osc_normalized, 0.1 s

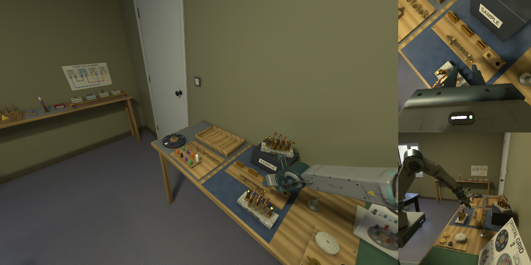R 577 245 143, 39 37 -85, 68 -74 -1, 33. Base. Camera -6 206 728, 66 53 -53, 62 -78 0

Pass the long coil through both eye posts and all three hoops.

[0.035, -0.016, -0.042, 0.010, -0.015, 0.112, 0.39, 0.000, 0.000, 0.000]
